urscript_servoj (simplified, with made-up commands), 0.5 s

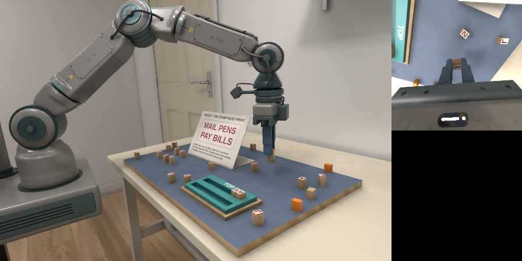R joints 17 45 -30 75 24 65 10, 565 -344 96, 1 1 -100, 86 51 1, 16. Torso joints 421. Base. Camera 109 -812 299, 46 86 -22, 87 -48 -7
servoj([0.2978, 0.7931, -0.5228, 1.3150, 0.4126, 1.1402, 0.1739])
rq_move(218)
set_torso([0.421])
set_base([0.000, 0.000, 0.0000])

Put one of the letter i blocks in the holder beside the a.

servoj([0.3105, 0.6338, -0.6626, 1.6644, 0.4554, 1.0071, 0.2854])
rq_move(255)
set_base([0.000, 0.000, -0.0002])
